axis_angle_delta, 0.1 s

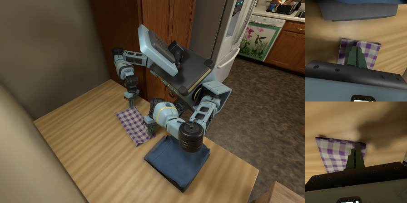R 391 -168 842, 18 6 -98, -93 -31 -19, 2. L 411 122 844, 36 12 -93, 93 -3 35, 3. Base. Camera 685 605 1644, -38 -61 -69, -84 54 -2

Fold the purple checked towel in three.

right position: -0.2 0.0 -0.4; rotation: -0.15 -0.60 0.78 0.4; gripper: 0.4
left position: -0.1 0.0 -0.3; rotation: -0.23 -0.97 0.08 0.3; gripper: 0.4
base: 0.0 0.0 0.0
